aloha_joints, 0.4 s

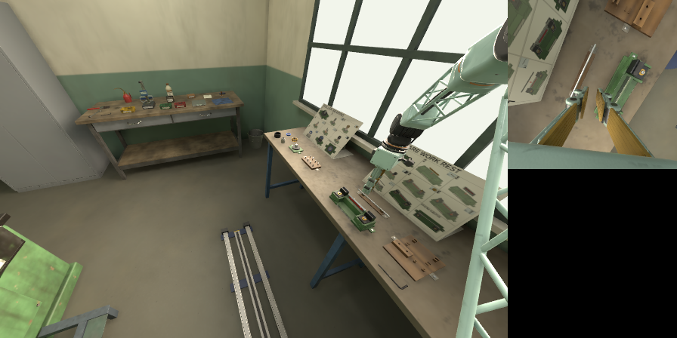R joints -3 44 92 1 45 116, 870 45 112, -1 1 -100, -91 41 1, 22. Torso joints 147. Base. Camera 55 253 728, 68 38 -63, 49 -87 0
[-0.049, 0.764, 1.598, 0.015, 0.790, 2.028, 0.12, 0.147, 0.000, 0.000, 0.000]

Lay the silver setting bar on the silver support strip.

[0.008, 0.811, 1.565, 0.000, 0.770, 2.287, 0.12, 0.147, 0.000, 0.000, 0.000]
